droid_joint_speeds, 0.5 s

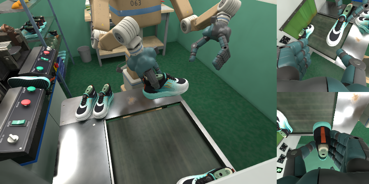R joints 39 22 82 -132 108 31, 613 -205 327, 10 41 -91, -98 21 -1, 42, tips 0 -35 180, 43 33 183, 14 33 183, -14 33 183, -43 33 183. L joints 40 11 88 44 -94 41, 654 63 383, 32 -58 -75, -93 -33 -14, 96, tips 0 63 181, 43 -59 184, 14 -59 184, -14 -59 184, -43 -59 184. Torso joints 703. Camera 1058 -492 747, -66 31 -69, 44 90 -3

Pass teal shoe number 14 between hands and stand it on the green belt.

[0.41, -0.24, -0.68, -0.17, -0.05, -0.65, 0.82, 0.000, 0.000, 0.000, 0.000, 0.000, 0.000, 0.000, 0.000, 0.000, 0.000, 0.000, 0.000, 0.000, 0.000, 0.000, -0.02, -0.11, -0.09, 0.16, 0.11, -0.54, 0.38, 0.000, 0.000, 0.000, 0.000, 0.000, 0.000, 0.000, 0.000, 0.000, 0.000, 0.000, 0.000, 0.000, 0.000, 0.000, 0.000]
